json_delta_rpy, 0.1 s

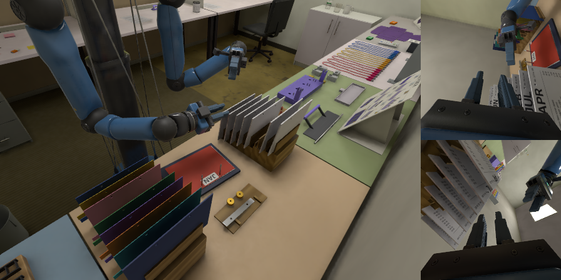R 456 130 198, 16 99 -7, -87 17 46, 21. L 375 263 270, 58 -82 0, 0 0 -100, 32. Base. Camera 869 -364 656, -50 53 -68, 70 72 5

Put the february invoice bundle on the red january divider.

{"right": {"position": {"x": 5.1, "y": 0.3, "z": -0.8}, "rotation": {"roll": -1.7, "pitch": -3.2, "yaw": 2.1}}}
